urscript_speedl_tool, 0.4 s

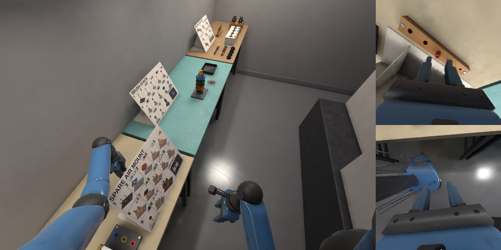R 121 752 208, -31 95 2, 20 5 98, 44. L -337 852 427, 18 98 -11, -10 13 99, 34. Base. Camera 1765, 0 74 67, 100 0 0

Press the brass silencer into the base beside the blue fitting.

speedl(in_tool([0.000, 0.000, 0.000, 0.00, 0.00, 0.00]), a=5) # right
rq_move(136) # right
speedl(in_tool([-0.059, 0.080, 0.032, -0.27, 0.26, -0.09]), a=5) # left
rq_move(162) # left
set_base([0.000, 0.000, 0.000])
